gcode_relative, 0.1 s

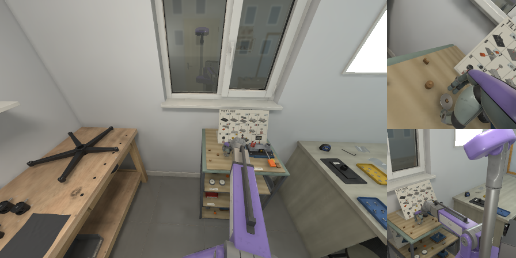R 678 -261 43, 0 0 -100, 99 -10 0, 44, tips 15 18 122, 24 77 123, 6 78 123, -8 32 78, -18 32 70. Base. Camera 41 150 798, 79 -18 -59, -23 -97 0

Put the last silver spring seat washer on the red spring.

G91 G1 X-0.1 Y0.1 Z-2.4 A0.0 B0.0 C0.0 S44.7
